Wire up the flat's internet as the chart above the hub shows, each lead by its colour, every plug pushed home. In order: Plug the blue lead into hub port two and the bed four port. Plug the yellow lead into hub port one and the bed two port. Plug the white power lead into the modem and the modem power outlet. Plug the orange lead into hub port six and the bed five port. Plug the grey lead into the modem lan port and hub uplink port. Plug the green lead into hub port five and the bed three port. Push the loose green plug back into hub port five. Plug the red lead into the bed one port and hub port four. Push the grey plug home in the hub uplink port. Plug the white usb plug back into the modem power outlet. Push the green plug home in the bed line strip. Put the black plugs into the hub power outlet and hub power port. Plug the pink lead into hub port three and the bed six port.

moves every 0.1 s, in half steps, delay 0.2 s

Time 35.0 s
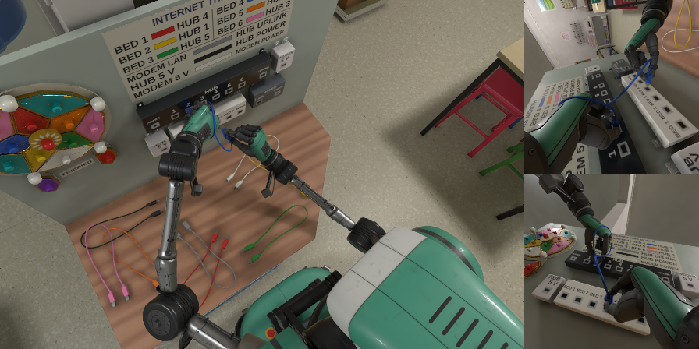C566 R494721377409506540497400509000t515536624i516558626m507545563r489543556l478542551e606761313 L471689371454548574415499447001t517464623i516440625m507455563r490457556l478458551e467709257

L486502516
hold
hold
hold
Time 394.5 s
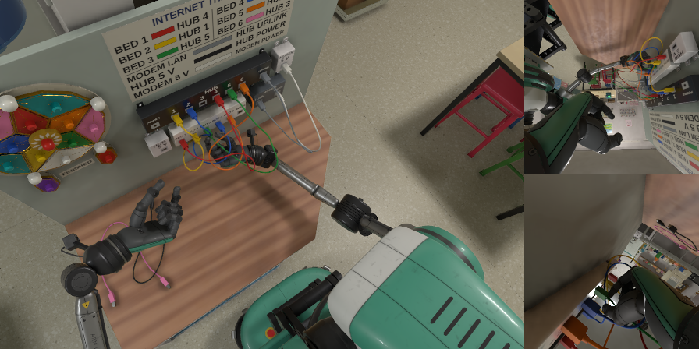C566 R483724375458409503414539467008t515531624i515564625m507543572r490540564l478540557e590744327 L465668313538468586442419496017t515475625i516431625m506457574r490460566l479461560e462692198

R508510497i500498501l501500501
R510520499i500497501
R510526502502500498500l500499501
R517530506508496487500i500498500
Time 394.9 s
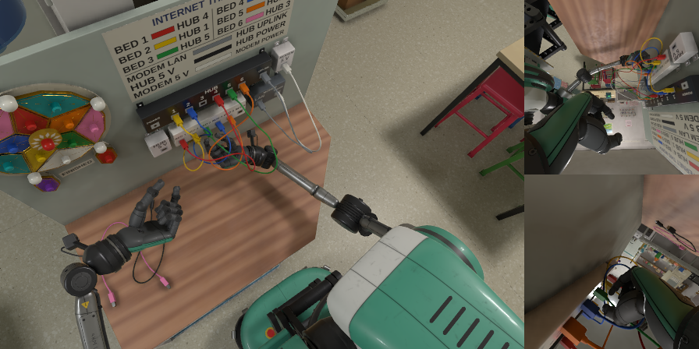C566 R484725374458409503414539467008t515532624i515565625m507544574r490540566l479540559e590745326 L465668313538468586442419496017t515475625i516431625m506457574r490460566l479461560e462692198

R528532510515492476500
R539534516518492471500
R546534521516494471500
R555532530514498472500
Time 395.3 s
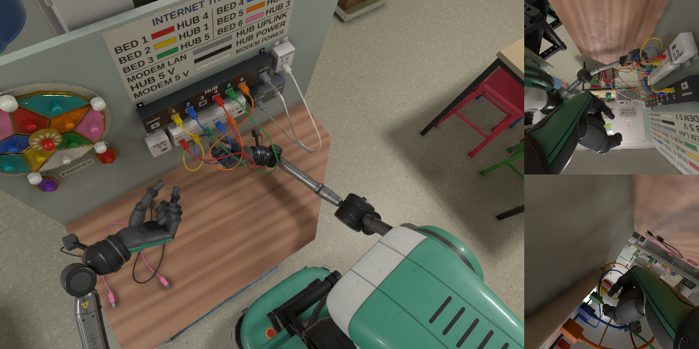C566 R488732376448415496420551467006t515532624i515562626m507544574r490540566l478539560e597746330 L465668313538468586442419496017t515475625i516431625m506457574r490460566l479461560e462692198

R557530532512498474500 L500504498
R537526503513498480500 L502526490
R511524464516500485500 L505554479498500498500
R498526436521502489500e547522491 L506576471491494491500
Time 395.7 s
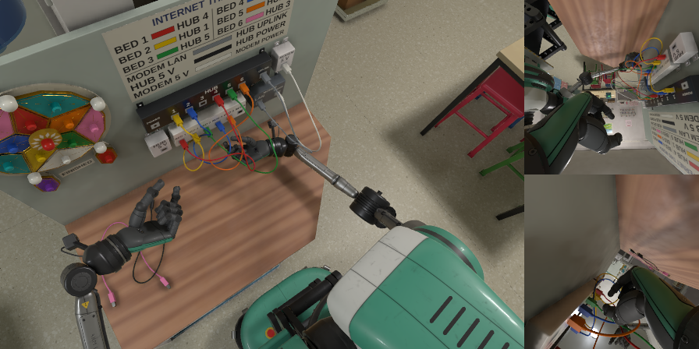C566 R498740381432428487433568471006t515532624i515562626m507544574r490540566l478539560e610746335 L465669313538468586442419496017t515475625i516431625m506457574r490460566l479461560e462692196

R499526425526502488500 L505586469481490485500
R504526420528502488500 L506588473475488480500
R508524422529502490500 L505588477470488478500
R512520421529502490500 L501592482468486478500
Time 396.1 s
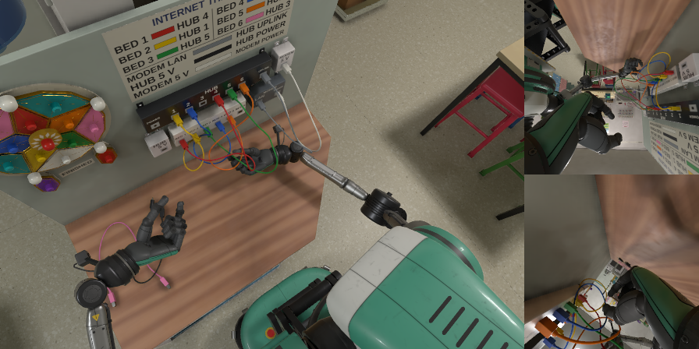C566 R498746367426437477439578484006t515532624i515562626m507544574r490540566l478539560e620750333 L466685307532473591436424500017t515475625i516431625m506457574r490460566l479461560e467694186

R512516421529502490500t500497500i500503500 L500592484468486478500
R514512419529502492500t500493500i500507500 L498592486470486478500
R518508418527500492500 L496590488470486478500
R520506418527498492500 L493590495468484476500
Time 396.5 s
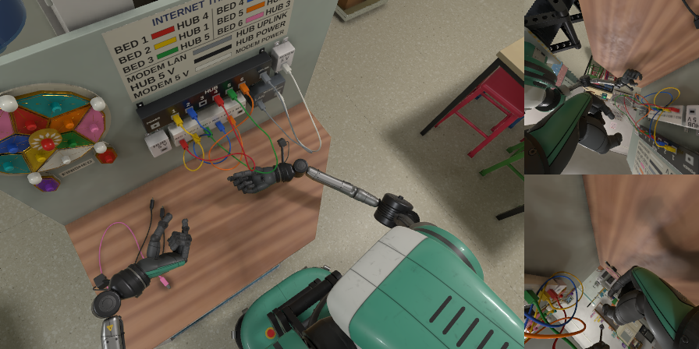C566 R500750350421449466445584502008t515530624i515563626m507544574r490540566l478539560e631751331 L466705304519489598424436508017t515475625i516431625m506457574r490460566l479461560e470694181

R520502420527496494500e540470522 L490590500468484476500
R520500420531494491500e533458531 L485592508468486476500
R523498422535492489500e527454534 L480592515468484476500
R524494430539490488500e520462527 L475594524466484475500
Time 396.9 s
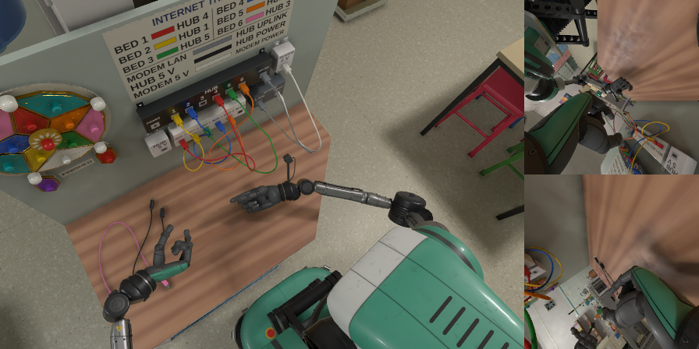C566 R504752333419461456449584518016t515525624i515569626m507544574r490540566l478539560e640745335 L464725303508509599413452511017t515475625i516431625m506457574r490460566l479461560e469695183

R524494442540488486500e516478514 L471596533464482475500
R522494460544490483500e509486509 L462592546464482473500
R519494479548492481500e503486510 L458586557464482473500e469526588
R516494496547494477500 L453576564464482473500
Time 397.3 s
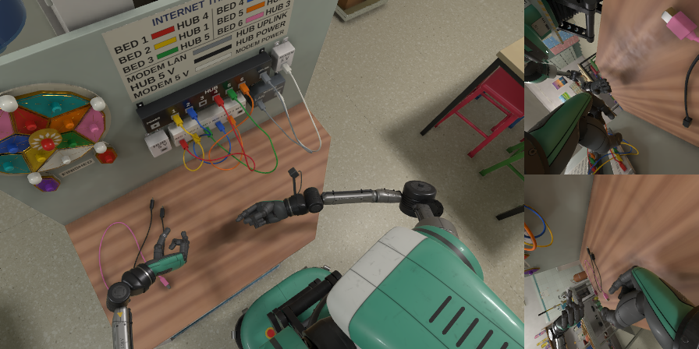C566 R509752319420483442455581538017t515525624i515569626m507544574r490540566l478539560e644739339 L458746308500532595405472510017t515475625i516431625m506457574r490460566l479461560e463700195

R511494504545494475500 L452562568466482475500
R507494507544494473500 L457552565471484480500
R503494508544494471500 L462538558478488485500
R499494508544494471500 L470522545484492490500
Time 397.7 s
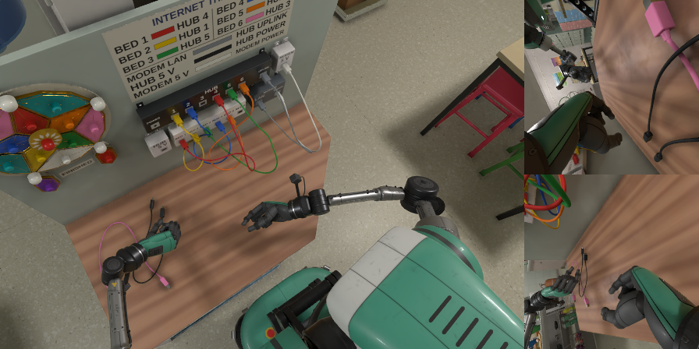C566 R512752318423517439466571562017t515525624i515569626m507544574r490540566l478539560e641735342 L448762321498555584400493502017t515475625i516431625m506457574r490460566l479461560e458706216

R497496507543494473500e449474526 L478512532
R497498505543492473500 L488506516498498498500
R499498504543492475500
R499498504541494480500 L500498500
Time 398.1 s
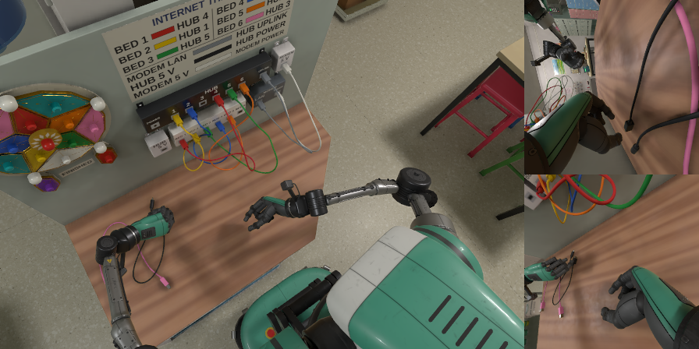C566 R513753320432550446475554581017t515525624i515569626m507544574r490540566l478539560e631730348 L442767329498563578400500498017t515475625i516431625m506457574r490460566l479461560e459708228

R501496506540494484500
R505494505536494484500
R509492507534496487500
R511490506531498489500
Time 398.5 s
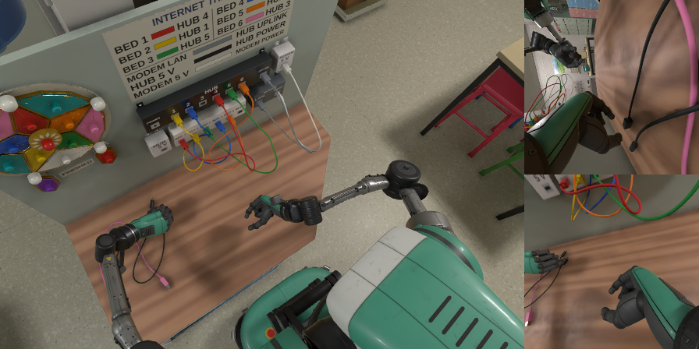C566 R513753322443573462477531592017t515525624i515569626m507544574r490540566l478539560e623727350 L442767330498563578400500498017t515475625i516431625m506457574r490460566l479461560e459708228

R513490506527498492500
R515490506525498494500
R517490508522498497500
R515490506518500497500e501482506
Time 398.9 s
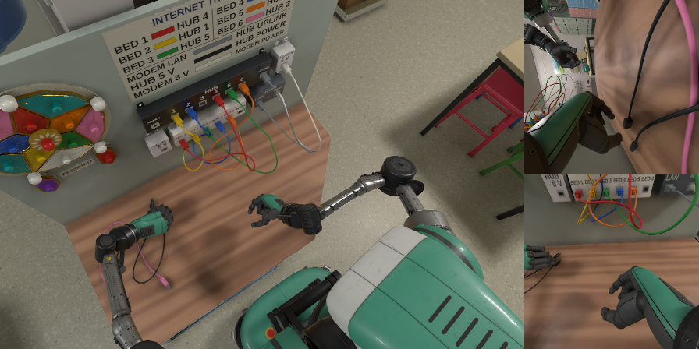C566 R516751324449583477477512597017t515525624i515569626m507544574r490540566l478539560e619724351 L442767330498563578400500498017t515475625i516431625m506457574r490460566l479461560e459708228

R515492506514500496500e499484506
R509492503510500499500
hold
hold
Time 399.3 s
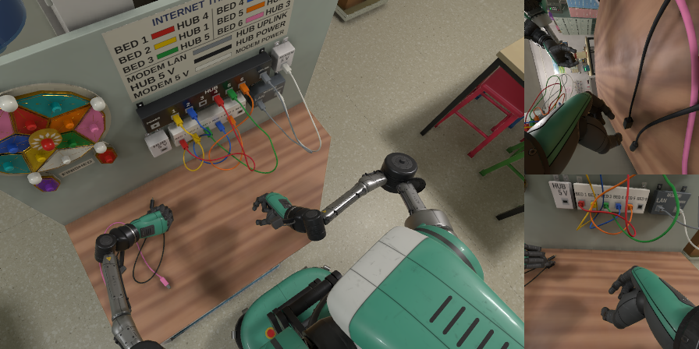C566 R519750326451587488477501597017t515525624i515569626m507544574r490540566l478539560e620721352 L442767330498563578400500498017t515475625i516431625m506457574r490460566l479461560e459708228

hold
L497510494
L493522491500502498500
L493528491499504496500
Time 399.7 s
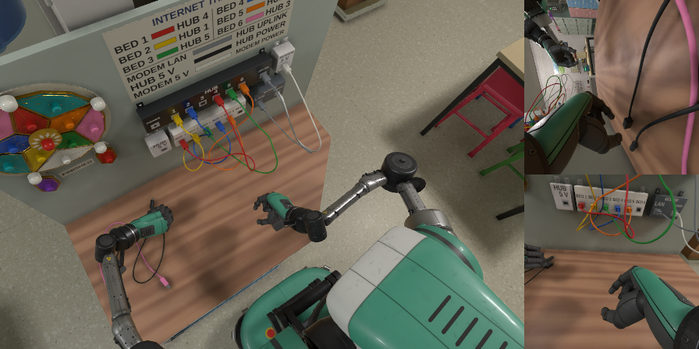C566 R519749326451586489477500597017t515525624i515569626m507544574r490540566l478539560e620721352 L442768329498563578400500498017t515475625i516431625m506457574r490460566l479461560e459709228

R500500500 L495526495
L497522496
L500518498t500496500i499502500
Lt500494500i499505500
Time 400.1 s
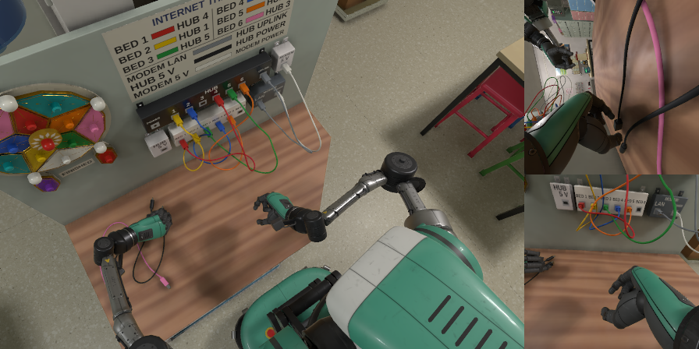C566 R519749326451587488477500597017t515525624i515569626m507544574r490540566l478539560e620721352 L440774328501563578400502499017t515475625i516431625m506457574r490460566l479461560e460712231

Lt501494500i500505500
Lt501494500i501505500
Lt501495500i501506500
Lt500495500i500505500
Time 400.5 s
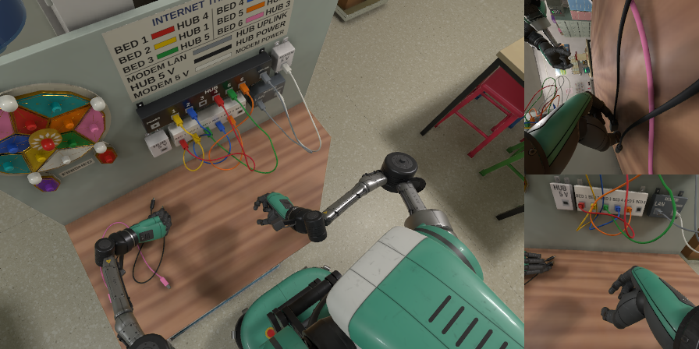C566 R519749326451586488477500597017t515525624i515569626m507544574r490540566l478539560e620721352 L440775328500563578400501499009t514470625i515436626m506457574r490460566l479461560e460712231

Lt500495500i500506500
Lt500495500i500506500
Li500501500
Lt502489496i502512496m500500499r500500499l500499499
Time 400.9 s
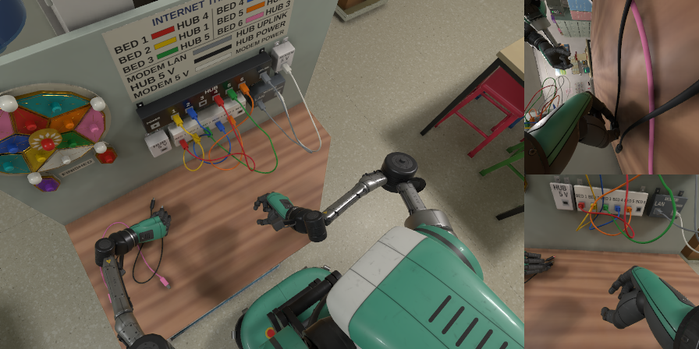C566 R519749326451586488477500597017t515525624i515569626m507544574r490540566l478539560e620721352 L441775328500563578400502499002t514465625i515440626m506457574r490460566l479461560e460712231

Lt503479491i504521490m500500497r500500497l500500497
Lt502482493i503519492l501500497
Lt501487496i502514495m500500497r500500497l501500497
Li502513495m500500497r500500497l501499497
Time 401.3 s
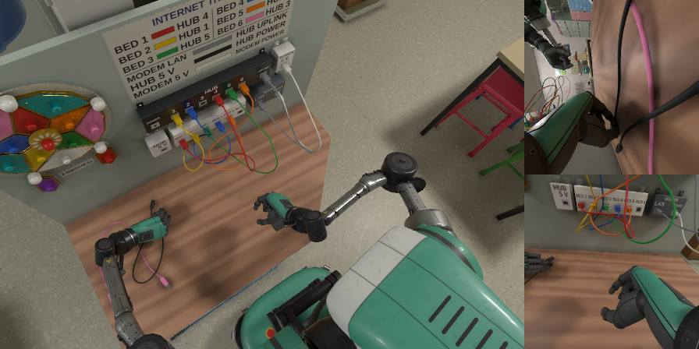C566 R519749326451586488477500597017t515525624i515569626m507544574r490540566l478539560e620721352 L441775328501563578400502499000t515464624i516442625m506457572r490460563l479461557e460712231

L501498496500500498500m500500497
L513486480501500492500t502487495m500500497r500500497l500500498
L524472460501500482500m500500497r500500497l500500498
L532462447501500467500
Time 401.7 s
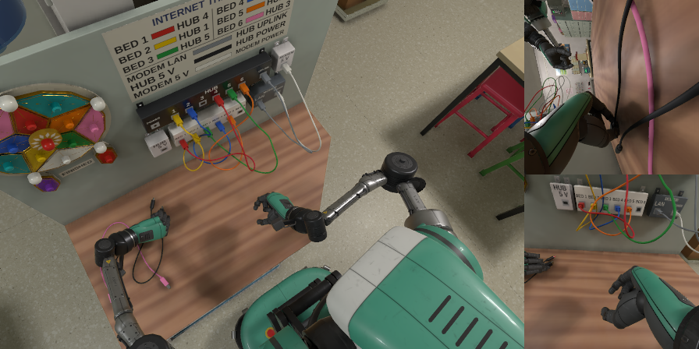C566 R519750326451586488477500597017t515525624i515569626m507544574r490540566l478539560e620721352 L442774326502563578400504499000t514464624i516442625m506456569r491460560l479460555e460712229

L538460442501500453500t502483494i503516494m500500497r499499498l500499498
L540458441500500445500t502480493i503518493m500500497
L540456441499502441500t503478491i504521491
L540452441501502441500t504475490i505524489m500499498r500499499l500499499e504496461
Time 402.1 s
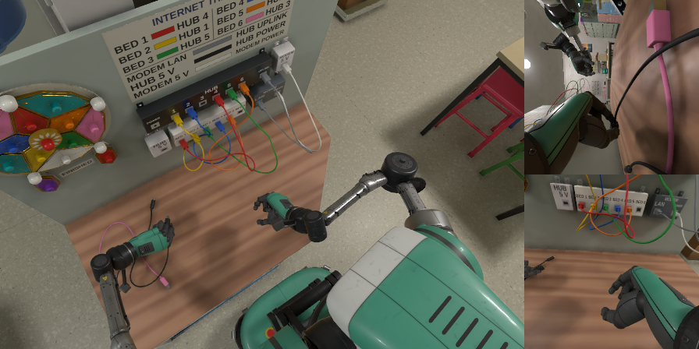C566 R519749326451586488477500597017t515525624i515569626m507544574r490540566l478539560e620721352 L450766315520559578406533499000t514464624i516442625m506456565r490460558l479460552e459711218

L540452443501500441500t504473488i505527487
L541448447501500441500t504472487i505528486r500499499
L541448451501500441500r500498499
L540444456501500441500i505528486
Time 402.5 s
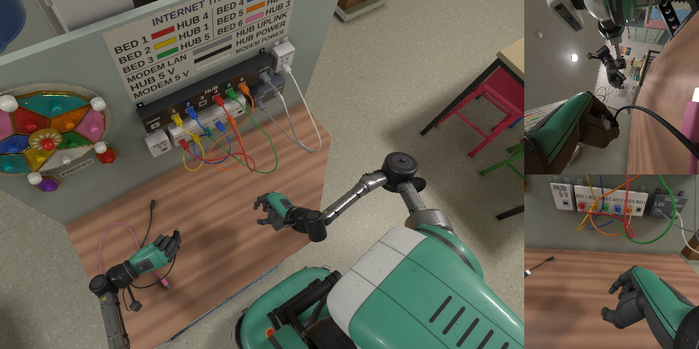C566 R519749326451586488477500597017t515525624i515569626m507544574r490540566l478539560e620721352 L459755303542546578427569499000t514463624i517442625m506455563r490459557l478459551e460710209

L542442457501500441500
L541438461504500443500
L541436463504500443500
L538434470501500441500t507473488
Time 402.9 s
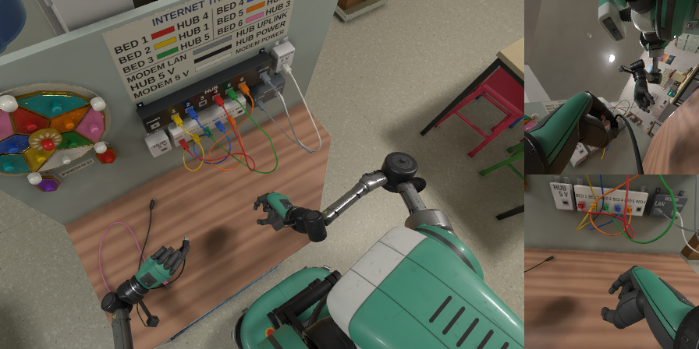C566 R519749326451586488477500597017t515525624i515569626m507544574r490540566l478539560e620721352 L468742294556524579461592499000t513463624i516442625m506455563r490457556l478459551e463708199

L539430474502500445500
L541412480502500461500
L542394484501500480500
L541380490t506476490i505525489m500500499
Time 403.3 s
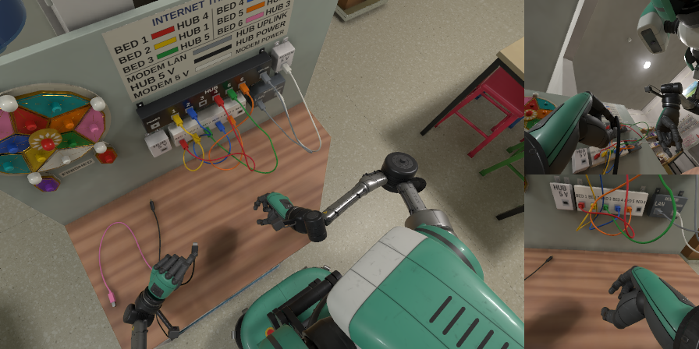C566 R519750326451587488477500597017t515525624i515569626m507544574r490540566l478539560e620721352 L476725289560502580497600500000t513463624i516442625m506455563r490457556l478459551e465702190

L536374499502498498500t506474488i505526487
L529372508t507472487i506528486e528468457
L522372513
L515376518
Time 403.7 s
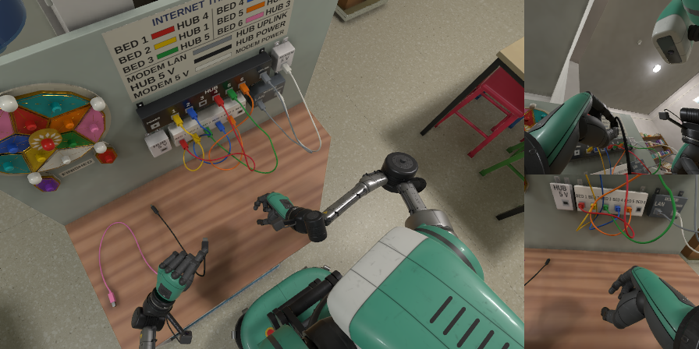C566 R519749326451586488477500597017t515525624i515569626m507544574r490540566l478539560e620721352 L484700289560500580500600500000t514463624i516442625m506455562r490457556l478459551e471693180

L509382521500498500500
L504390524
L500396524
L498402525
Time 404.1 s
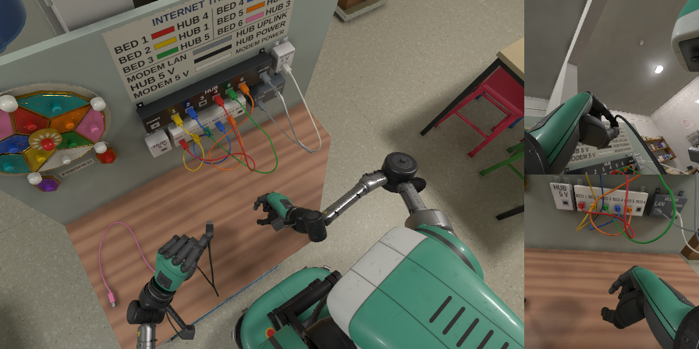C566 R519749326451586488477500597017t515525624i515569626m507544574r490540566l478539560e620721352 L486675293559500580500600500000t514463624i516442625m506455562r490457556l478459551e473691177

L495408523
L493416521
L491422522
L493428519500498500500
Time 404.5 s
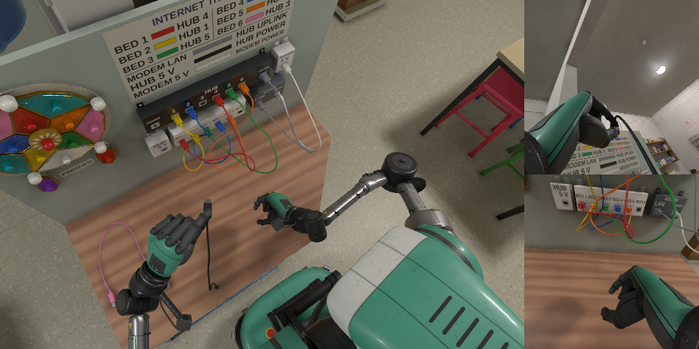C566 R519749326451586489477500597017t515525624i515569626m507544574r490540566l478539560e620721352 L485655298559500580500600500000t514463624i516442625m506455562r490457556l478459551e470692182

L492434517
L492442515
L492448513
L492454513
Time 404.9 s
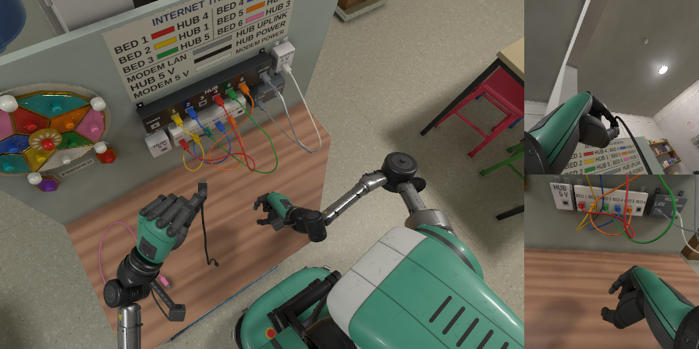C566 R519749326451586489477500597017t515525624i515569626m507544574r490540566l478539560e620721352 L484642302559500581500600500000t514463624i516442625m506455562r490457556l478459551e466693188

L494462511
L497478507t505476490i505525489
L498490500t504484494i503517493l500499499
L500498498500498498500t504488496i502513495
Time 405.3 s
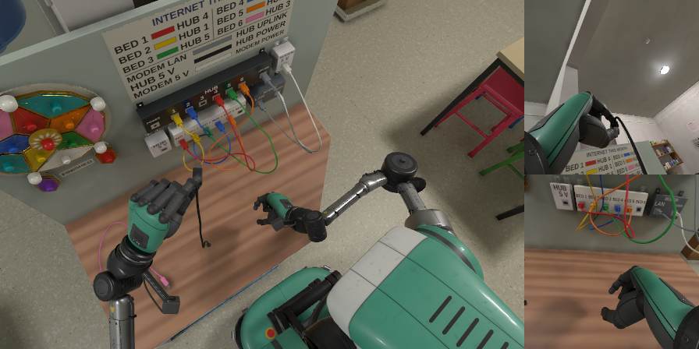C566 R519749326451586488477500597017t515525624i515569626m507544574r490540566l478539560e620721352 L482634304559500581500600500000t514463624i516442625m506455562r490457556l478459551e463694194

hold
hold
Li502512496
hold
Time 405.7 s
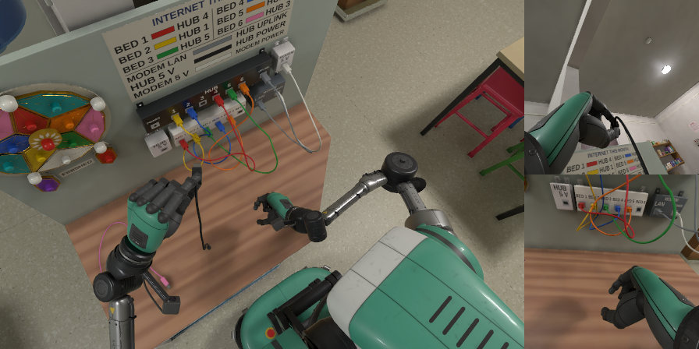C566 R519749326451586488477500597017t515525624i515569626m507544574r490540566l478539560e620721352 L482634304558500581500600500001t516464624i516442625m506455562r490457556l478458550e464694193

hold
hold
hold
hold
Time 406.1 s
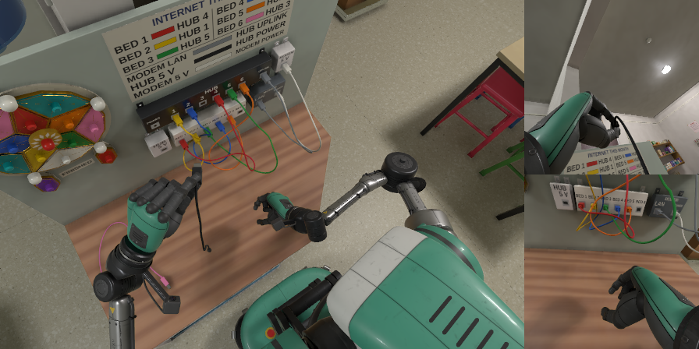C566 R519749326451586488477500597017t515525624i515569626m507544574r490540566l478539560e620721352 L482634304558500581501600500001t516464624i516442625m506455562r490457556l478458550e464694193

Lt501487495i502513495
hold
hold
hold
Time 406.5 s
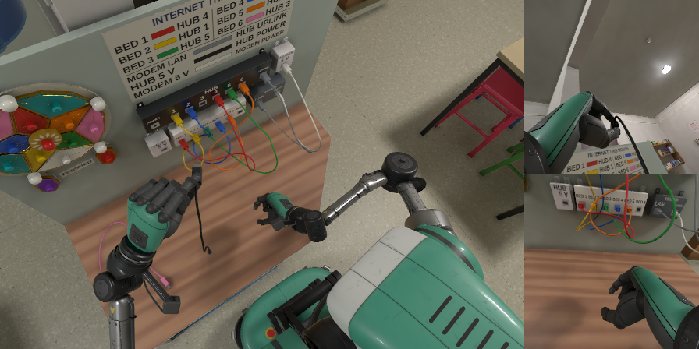C566 R519749326451586488477500597017t515525624i515569626m507544574r490540566l478539560e620721352 L482634304558500581501600500001t516465624i516442625m506455562r490457556l478458550e464694193

hold
hold
hold
hold
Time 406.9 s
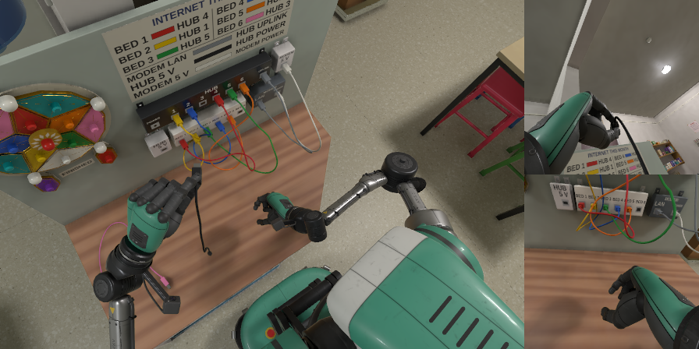C566 R519749326451586488477500597017t515525624i515569626m507544574r490540566l478539560e620721352 L482634304558500581501600500001t516465624i516443625m506455562r490457556l478458550e464694193

hold
hold
hold
hold
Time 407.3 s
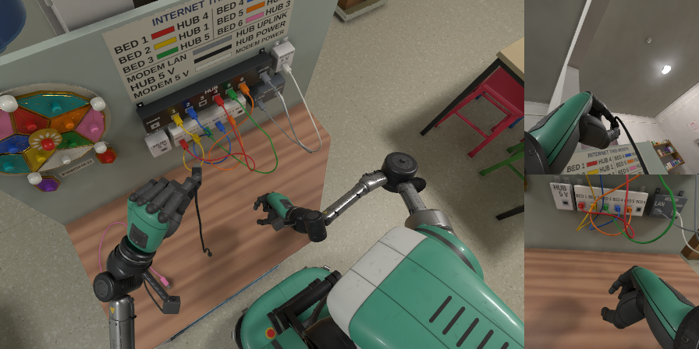C566 R519749326451586488477500597017t515525624i515569626m507544574r490540566l478539560e620721352 L482634304558500581501600500001t516465624i516443625m506455562r490457556l478458550e464694193

hold
hold
hold
hold
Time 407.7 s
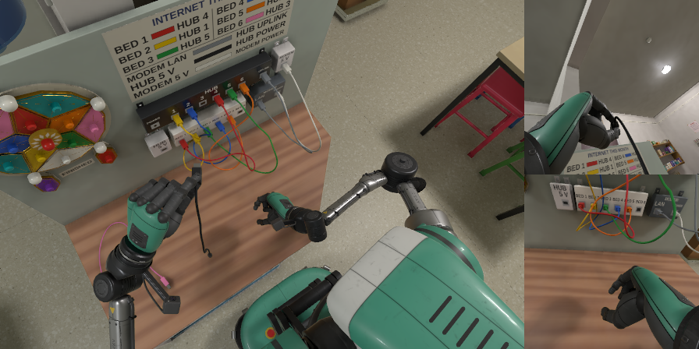C566 R519749326451586488477500597017t515525624i515569626m507544574r490540566l478539560e620721352 L482634304558500581501600500001t516465624i516443625m506455562r490457556l478458550e464694193

hold
hold
Lt500486496
R491498495500494500500
R474498488502484498500
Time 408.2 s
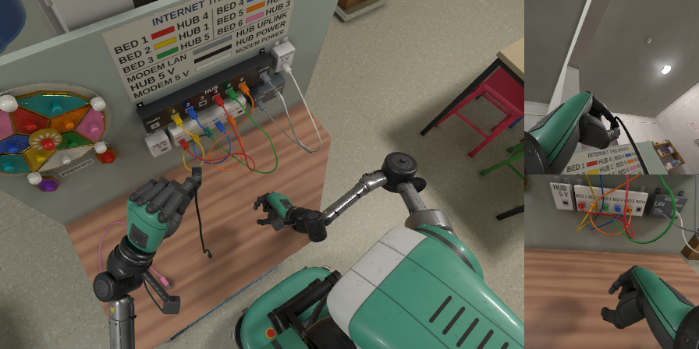C566 R519749326451586488477500597017t515525624i515569626m507544574r490540566l478539560e620721352 L482634304558500581501600500001t516465624i516443625m506455562r490457556l478458550e464694193

R455496481502472498500
R439494473504460497500
R432492466504452497500e462484502
R429494460504448497500e456480501 Lt503486496
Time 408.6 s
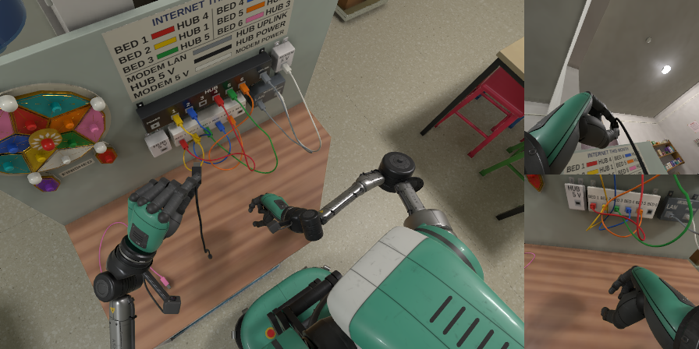C566 R513749323455587482463499593017t515525624i515569626m507544574r490540566l478539560e615720352 L482634304558500581500600500001t514465624i516443625m506455562r490457556l478458550e464694193

R431494456504446497500
R432496452504444497500
R438498449504448497500
R446498450504454497500
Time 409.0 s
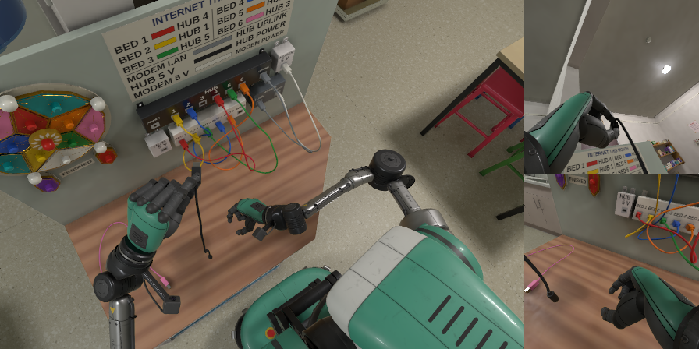C566 R498748314466589470431499573017t515525624i515569626m507544574r490540566l478539560e605717351 L482634304558500581501600500001t514465624i516443625m506455562r490457556l478458550e464694193

R459500454504462497500
R467502456502474500500e462490488
R479502467500486500500
R491500481500494500500
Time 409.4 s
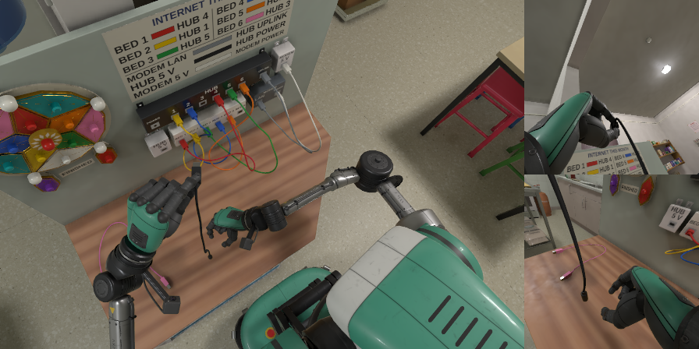C566 R488748303479591464412499548017t515525624i515569626m507544574r490540566l478539560e595715348 L482634304558500581501600500001t514465625i516443625m506455562r490457556l478458550e464694193

hold
hold
hold
hold
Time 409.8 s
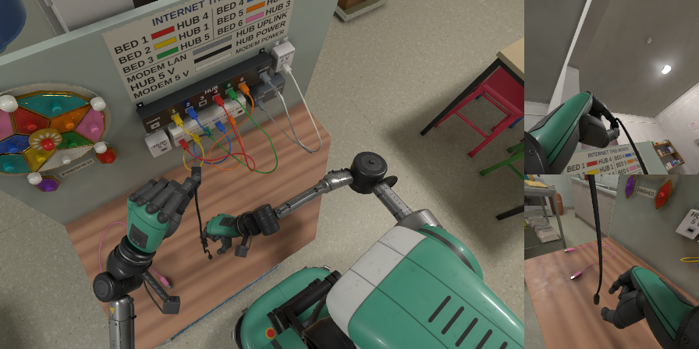C566 R486749300481591463410499544017t515525624i515569626m507544574r490540566l478539560e593714348 L482634304558500581501600500001t514465625i516443625m506455562r490457556l478458550e464694193

R502496486499500504500
R504496473499500506500
R501496469499500506500
R498498474t500503500i500496500
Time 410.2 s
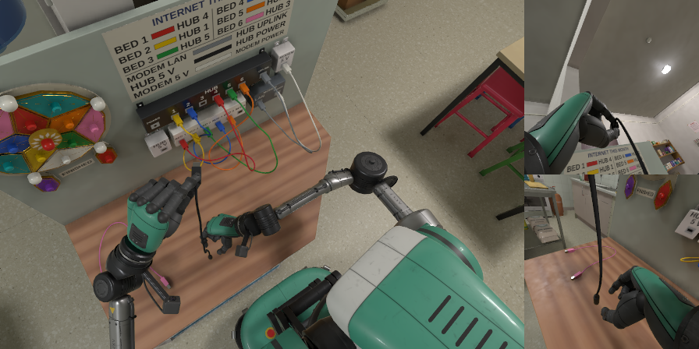C566 R486748298479590462410498544017t515525624i515569626m507544574r490540566l478539560e593715347 L482634304558500581501600500001t514465625i516443625m506455562r490457556l478458550e464694193

R496500484t500505500i500494500 Lt504485495i502512496
Ri500494500
R500500500t500504500i500494500
Rt500504500i500494500
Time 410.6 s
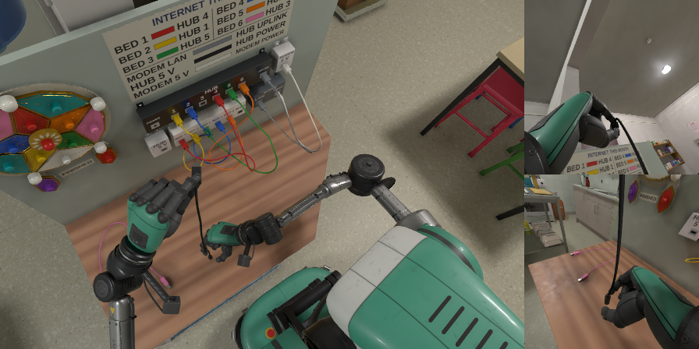C566 R486748294477590462411496544011t515528624i515565626m507544574r490540566l478539560e591716346 L482634304558500581501600500001t515465624i516442625m506455562r490457556l478458550e464694193

Ri501493500
Rt500504500i501493500
Rt500504500i501493499
Rt500503499
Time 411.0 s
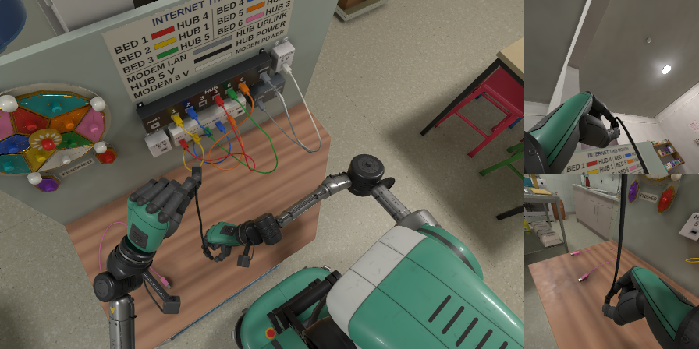C566 R486748294477590462411496544004t515532624i516558626m507544574r490540566l478539560e592716346 L482634304558500581500600500001t515464624i516442625m506455562r490457556l478458550e464694193

Rt501509497i502490496m500500498r500501498l501501498
Rt502516494i503484493m500500497r500500497 Lt502486495
Rt502519493i503483492m500500497l501501497
Ri503482492m500500497r500500497
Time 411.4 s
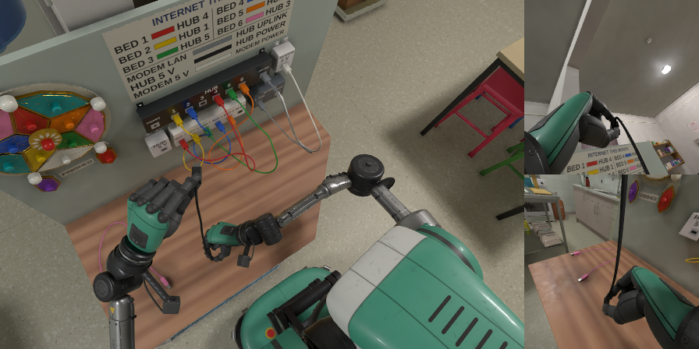C566 R486748294477590462411496544002t515533624i517555626m507544573r490540565l479539559e592716346 L482634304558500581501600500001t515464624i516442625m506455562r490457556l478458550e464694193

Rt502519494m500500497r500500497l500500498
Ri503481492m500500497r500500497l500500498
Rm500500497r500500497l500500498
Rt503519493m500500497l500501498
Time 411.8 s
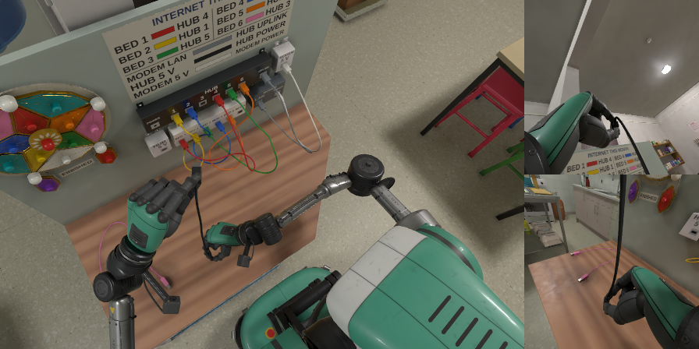C566 R486748294477590462411496544000t515534624i519555626m507544569r490540561l479540556e592716346 L482634304558500581501600500000t515464624i516442625m506455562r490457556l478458550e464694193

Rt504519493i503480491m500500497r500501497l500501498
Rm500500497l500501498
Rm500500497l500501498
Rm500501498r500501499l500501498
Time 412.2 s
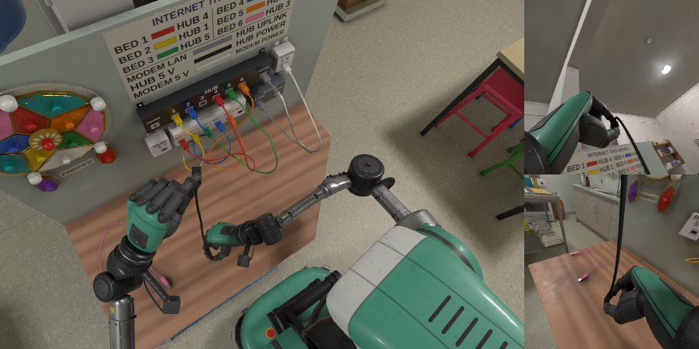C566 R486748294477590462411496544000t515534624i516555625m507544566r490541558l478541553e592716346 L482634304558500581501600500000t515464624i516442625m506455562r490457556l478458550e464694193

hold
Rt501512496i502487495m500501498r500501499 L498504502
Rt501508498i501491497r499501499 L489526506502496502500
Rm500500499 L476554514505492503500
